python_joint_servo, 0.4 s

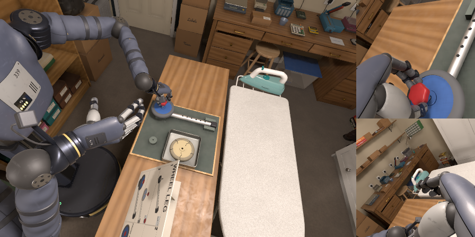R joints 40 27 -7 136 -113 76 -96, 440 -60 491, -2 96 -27, 100 4 7, 96, tips 15 -12 123, 21 106 124, 4 106 125, -13 107 122, -28 104 102. L joints 69 46 -88 107 37 -94 110, 538 250 123, -1 0 -100, -69 -72 1, 29, tips 15 -26 124, 24 -69 125, 6 -69 125, -10 -43 56, -22 -42 51. Torso joints 797. Camera 576 -346 888, 5 55 -83, 99 8 11
right.servo_j([0.690, 0.476, -0.116, 2.366, -1.971, 1.318, -1.676])
right.gripper.move(0.096)
right.move_thumb(0.015, -0.012, 0.123)
right.move_index(0.021, 0.106, 0.124)
right.move_middle(0.004, 0.106, 0.125)
right.move_ring(-0.013, 0.107, 0.122)
right.move_little(-0.028, 0.104, 0.102)
left.servo_j([1.198, 0.799, -1.536, 1.870, 0.650, -1.648, 1.913])
left.gripper.move(0.029)
left.move_thumb(0.015, -0.026, 0.124)
left.move_index(0.024, -0.069, 0.125)
left.move_middle(0.006, -0.069, 0.125)
left.move_ring(-0.010, -0.043, 0.056)
left.move_little(-0.022, -0.042, 0.051)
torso.move(0.797)

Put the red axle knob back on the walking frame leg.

left.servo_j([1.194, 0.795, -1.559, 1.861, 0.639, -1.629, 1.930])
left.gripper.move(0.013)
left.move_thumb(0.018, -0.057, 0.112)
left.move_index(0.022, -0.053, 0.120)
left.move_middle(0.006, -0.055, 0.119)
left.move_ring(-0.011, -0.043, 0.056)
